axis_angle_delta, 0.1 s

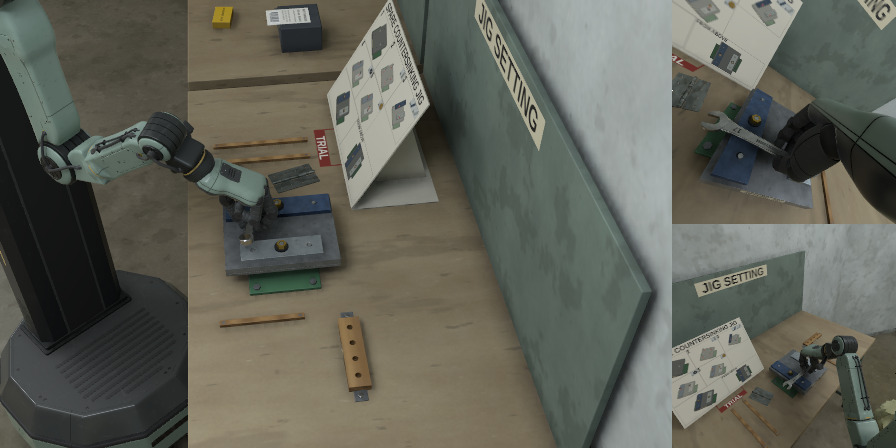R 500 168 84, 5 5 -100, 76 65 7, 11, tips 20 42 148, 31 72 150, 7 71 149, -14 51 67. Base. Camera 1446 -551 1223, -50 51 -70, 71 70 0

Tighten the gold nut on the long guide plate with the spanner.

position: 0.2 0.1 1.8; rotation: 0.00 0.00 1.00 0.5; gripper: 0.0; thumb: 0.3 2.5 -0.9; index: -0.3 -1.4 -0.5; middle: 0.0 -1.1 -0.5; ring: 0.0 0.1 0.0
